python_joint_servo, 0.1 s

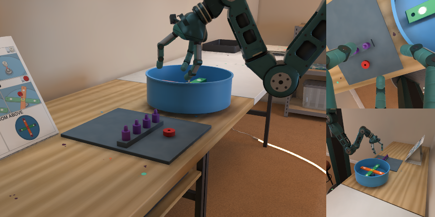R joints -58 23 129 15 -98 164, 293 397 174, 16 25 -96, -13 -95 -27, 80, tips 0 -55 153, 40 23 153, -38 22 153. Torso joints 624. Base. Camera -634 684 370, 92 -24 -31, -25 -97 1
arm.servo_j([-1.018, 0.406, 2.256, 0.255, -1.702, 2.855])
arm.gripper.move(0.080)
arm.move_thumb(0.000, -0.055, 0.153)
arm.move_index(0.040, 0.023, 0.153)
arm.move_middle(-0.038, 0.022, 0.153)
torso.move(0.624)
base.move(0.000, 0.000, 0.000)

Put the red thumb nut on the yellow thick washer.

arm.servo_j([-1.123, 0.408, 2.143, 0.247, -1.691, 2.856])
arm.gripper.move(0.062)
arm.move_thumb(0.000, -0.047, 0.153)
arm.move_index(0.029, 0.017, 0.153)
arm.move_middle(-0.028, 0.016, 0.153)
